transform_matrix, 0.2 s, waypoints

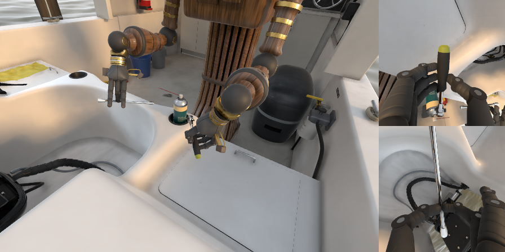R 492 -233 633, 42 23 -88, 60 65 46, 0, tips 0 -10 128, 23 81 144, 0 7 130, -23 85 142. L 482 128 608, -4 -42 -91, 71 -65 27, 13, tips 0 17 144, 23 -16 146, 0 -14 146, -23 -14 145. Camera 889 308 1041, -68 -35 -64, -51 86 7
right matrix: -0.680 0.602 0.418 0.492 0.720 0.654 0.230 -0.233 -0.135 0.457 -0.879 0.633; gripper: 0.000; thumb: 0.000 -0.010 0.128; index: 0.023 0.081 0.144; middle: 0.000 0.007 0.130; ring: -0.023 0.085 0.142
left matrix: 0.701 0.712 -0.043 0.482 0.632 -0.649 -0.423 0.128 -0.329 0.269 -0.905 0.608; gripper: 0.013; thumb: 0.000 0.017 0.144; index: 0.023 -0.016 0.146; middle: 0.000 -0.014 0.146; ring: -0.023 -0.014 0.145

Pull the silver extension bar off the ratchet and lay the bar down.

right matrix: -0.573 0.715 0.400 0.459 0.809 0.573 0.133 -0.271 -0.134 0.400 -0.907 0.615; thumb: 0.000 0.008 0.114; middle: 0.000 -0.022 0.103; ring: -0.023 0.089 0.140
left matrix: 0.767 0.640 -0.044 0.489 0.590 -0.731 -0.343 0.153 -0.252 0.238 -0.938 0.600; gripper: 0.000; thumb: 0.000 -0.016 0.126; index: 0.023 0.001 0.139; middle: 0.000 0.006 0.137; ring: -0.023 0.003 0.138
